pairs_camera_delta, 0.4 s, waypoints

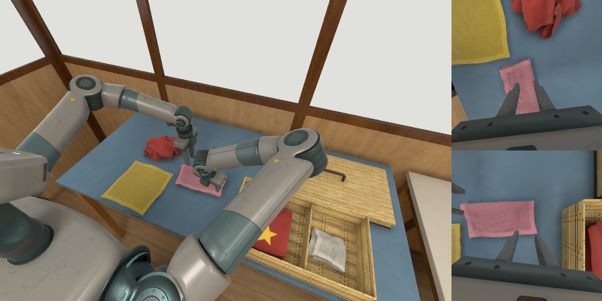R -58 166 940, 6 49 87, 87 40 -29, 44. L -178 44 1016, -1 69 72, 38 -66 64, 39. Base. Camera 1658, 1 -69 -72

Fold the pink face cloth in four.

R: position x=+1 y=+2 z=+11 rotation rx=-2.0 ry=-2.6 rz=-4.0 | L: position x=+37 y=+3 z=+6 rotation rx=-5.9 ry=+19.9 rz=+21.2 | base forward=+0 left=+0 turn_left=+0.0
